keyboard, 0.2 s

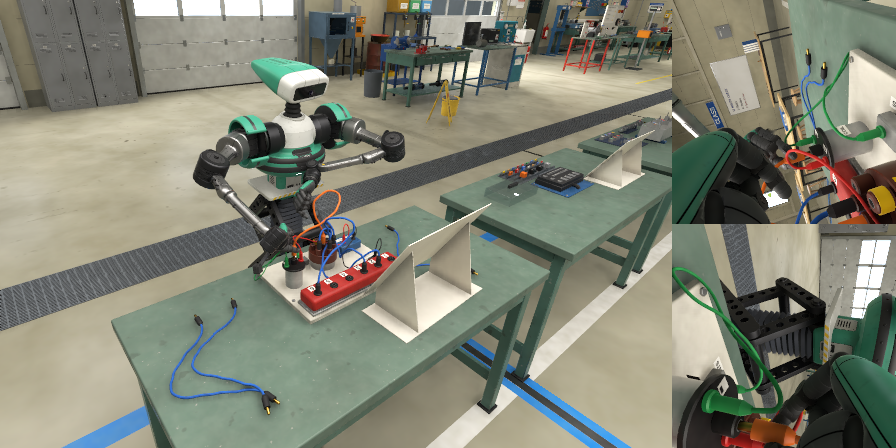R -111 755 1193, 59 64 49, -63 -1 78, 2, tips 15 35 124, 16 58 125, 7 45 63, -10 43 56, -22 42 51. L -65 727 1384, 47 46 -75, 83 5 55, 15, tips 15 -26 125, 15 -67 125, 7 -44 74, -10 -41 66, -22 -39 60. Base. Camera 917, 2 48 88, 100 -4 0

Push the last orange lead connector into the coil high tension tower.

R> f1 s2 x1
